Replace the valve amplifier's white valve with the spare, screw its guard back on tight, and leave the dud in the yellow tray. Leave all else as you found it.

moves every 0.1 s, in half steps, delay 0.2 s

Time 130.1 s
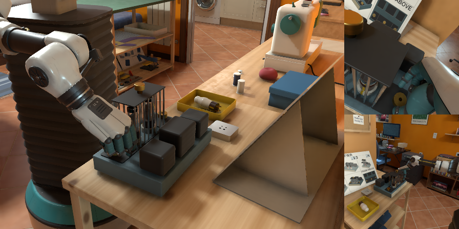C528 R474599397510597522590501456022t510517625i515566625m506543574r490541566l479539560e385543447

R434496448t501501500
R478496445
R527498472t499499500i500488498
R569498521t499500500i499497499
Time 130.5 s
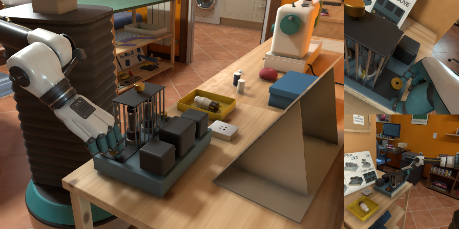C528 R464599392510597521590500456015t516527624i515572627m506543574r490541566l479539560e376534443

R571496556
R525494560i500501500
R476494542t509511499
R431498490t504508499
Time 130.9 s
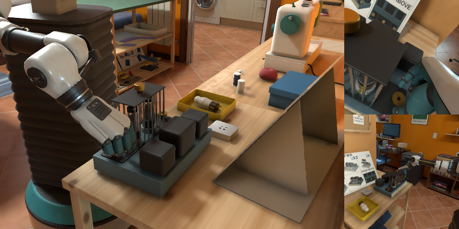C528 R474599396510597522590501456023t509516625i515566625m506543574r490541566l479539560e386543447

R427498454t501502500
R469496444
R518498464t499499500i499488498
R562498512
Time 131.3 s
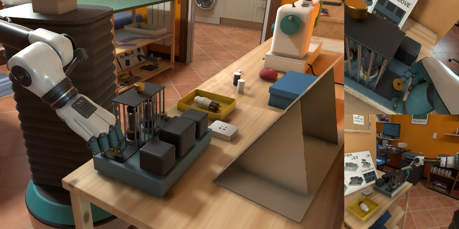C528 R464599393510597521590500456016t516528624i515574626m506543574r490541566l479539560e376534443

R575496551i500499500
R535496560
R486496548t509508500
R438496501t507511499
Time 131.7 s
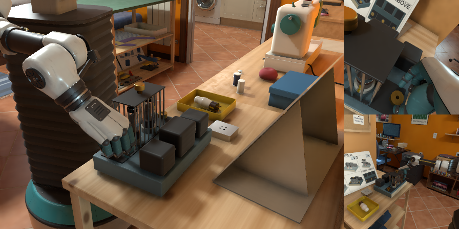C528 R474599395510597522590501456024t507516625i515567625m506543574r490541566l479539560e386543447

R423496459t502503500
R461496445t499500500
R508498456i499488498
R557498502
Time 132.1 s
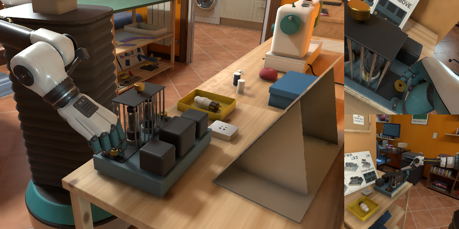C528 R465599394510597521590500456017t517528624i515576627m506543574r490541566l479539560e376534443

R577496545i500499500
R546496562
R496496556t508507500
R468498518t509513499
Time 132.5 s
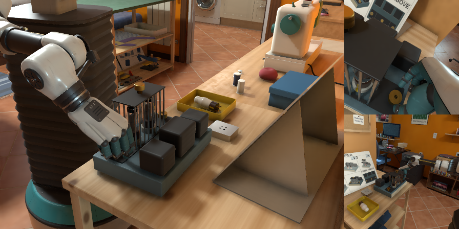C528 R473599394510597522590501456024t506516624i515567625m506543574r490541566l479539560e386543446

R469498480t502504500
R486496469t500501500
Rt499499500
Rt499499500
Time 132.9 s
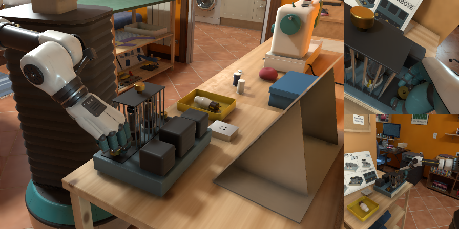C528 R470599396510597521590500456012t516528624i515567626m506543574r490541566l479539560e379539445

R499496504
Rt499500500
R489496500
R460496492
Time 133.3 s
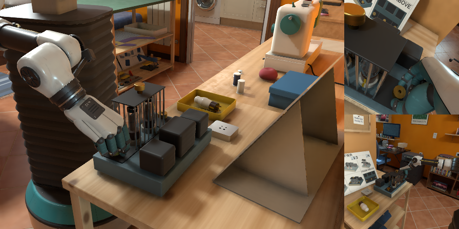C528 R470599395510597522590500456013t515527624i515567626m506543574r490541566l479539560e381539445

R451496482
R484494475i500495499
R533494485
R571496522
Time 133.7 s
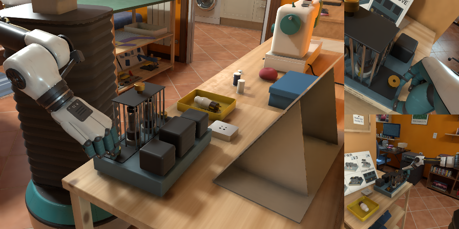C528 R463599392510597522590500456014t515527624i515568626m506543574r490541566l479539560e377534443

R572498554
R524496558498500499500
R474498542t508511499
R431498492t504508499
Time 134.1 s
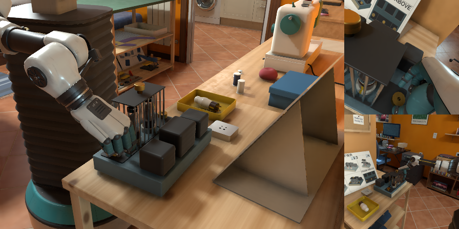C528 R474599396510597522590501456023t510517625i515567625m506543574r490541566l479539560e385543447

R427496454t501502500
R468496443
R516498463t499499500i500488498
R562496512
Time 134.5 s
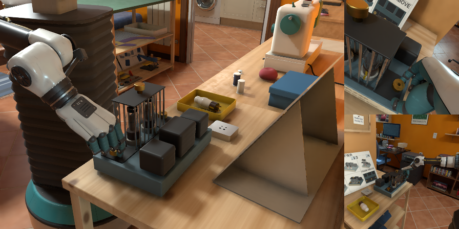C528 R464599393511597521590500456016t516528624i515574626m506543574r490541566l479539560e376533443

R577496552i500499500
R535496560
R485496548t508509500
R436496500t505510499
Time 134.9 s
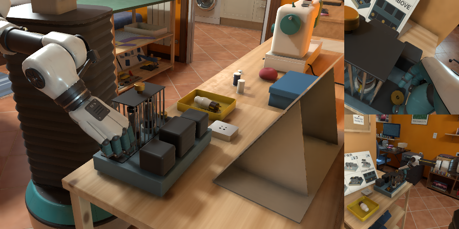C528 R474599396510597522590500456024t509516625i515566625m506543574r490541566l479539560e385543446

R423498459t501502500
R461496443i500499500
R506498455i499488498
R556496504
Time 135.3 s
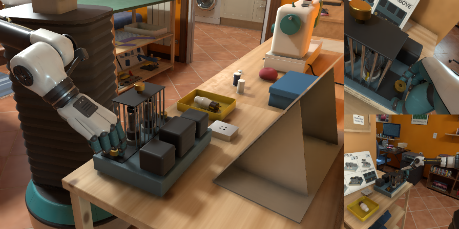C528 R465599394511597521590499456017t516528624i515576627m506543574r490541566l479539560e376534443

R578496548i500499500
R547496562
R495496554
R444498507t506511499
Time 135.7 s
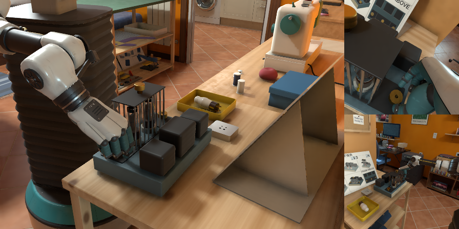C528 R473599395510597522590500456024t508516625i515567625m506543574r490541566l479539560e385542446

R419498464t501503500
R450496445
R497498450t499499500i499489498
R550498493
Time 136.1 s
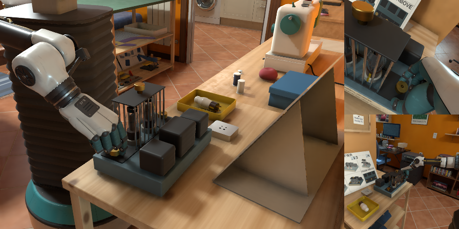C528 R465599395511597521590499456018t516528625i515578627m506543574r490541566l479539560e376534443

R577496539i500498500
R554496561
R505496557
R456498522t509512499i499500500
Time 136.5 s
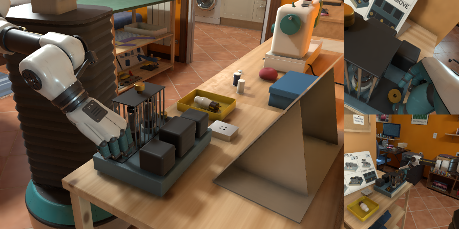C528 R473599394510597521590500456022t507518625i515567625m506543574r490541566l479539560e385542446

R422498474t502504500
R441496446t500501500
R487498444
R539498482i501490498
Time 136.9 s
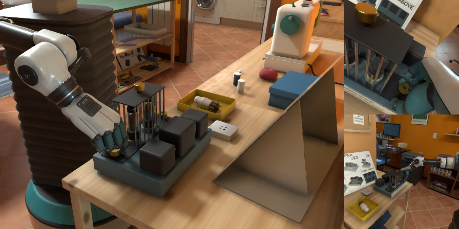C528 R466599396511597521590499456018t516527625i515578627m506543574r490541566l479539560e376535444

R574496531i501497500
R563494560i500499500
R515496559
R467498533t509511499
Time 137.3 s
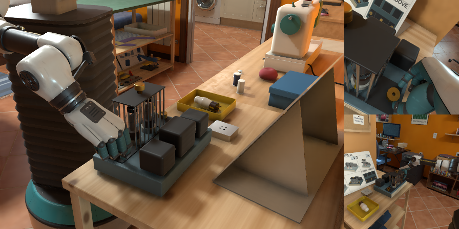C528 R472599393510597521590500456020t508520625i515566626m506543574r490541566l479539560e384542446

R428498482t503505499
R435496451t501501500
R476496442t499499500
R527498472i500487498
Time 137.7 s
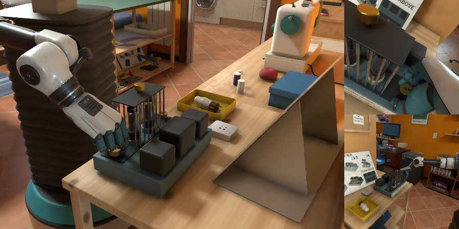C528 R467599397511597521590499457017t516528624i516577627m506543574r490541566l479539560e376536444

R567496520i500496499
R571496556i500499500
R525494560t501501500i500501500
R478496543t511509500
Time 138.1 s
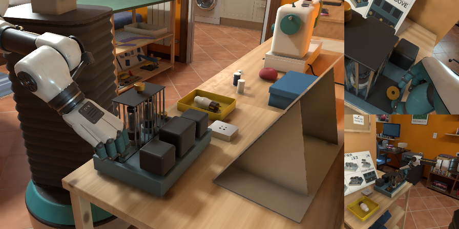C528 R471599393510597521590500456017t509522624i515566625m506543574r490541566l479539560e384541446

R433498490t506508500
R428498452t501502500
R468498443
R515498461t499499500i500487499
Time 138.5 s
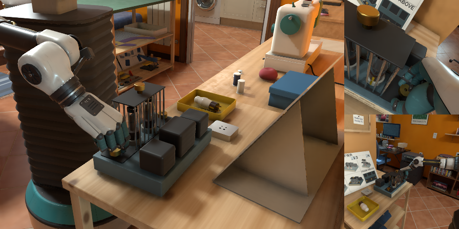C528 R467599398511597521590499456016t516528624i516575626m506543574r490541566l479539560e377537444

R564496513i500495500
R576496554i500499500
R535496562
R490496552t509508500
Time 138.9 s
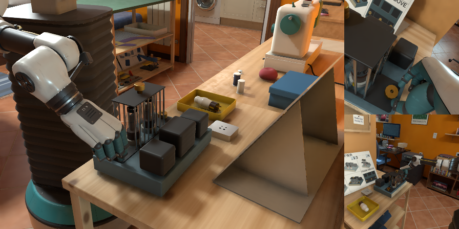C528 R471599392511597521590500456016t511523625i515566626m506543574r490541566l479539560e384541445

R467498509t508511499
R473498475t502503500
R488498470t499500500
hold
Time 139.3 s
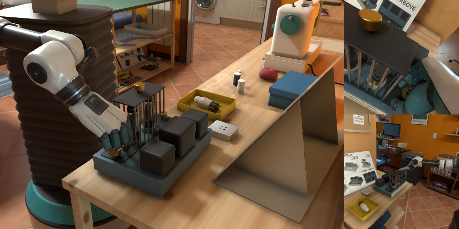C528 R470599398511597521590500456012t516528624i515566625m506543574r490541566l479539560e378539445

hold
hold
hold
hold
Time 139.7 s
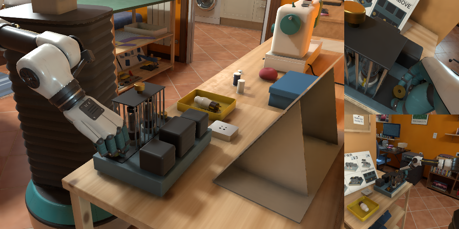C528 R469599395511597521590500456013t515527625i515567626m506543575r490541566l479539560e380539445

Rt500506500
hold
hold
Rt501511497i501488497m500500499r500500499l500500499
Rt503523491i504475491m500500497r500500497l500500497
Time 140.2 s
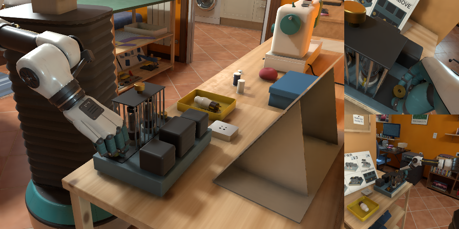C528 R469599395511597521590500456011t515529625i515567626m506543575r490541566l479539560e380539445

Rt504535483i506464483
R499496502500508500500t504534484m500500497r500500497
R499494504500522500500t504534484m500500497r500500497l501500498
R499494504500534500500m500500497l501501498
R499494504500540500500t506534484m500500497r500500497l501501498
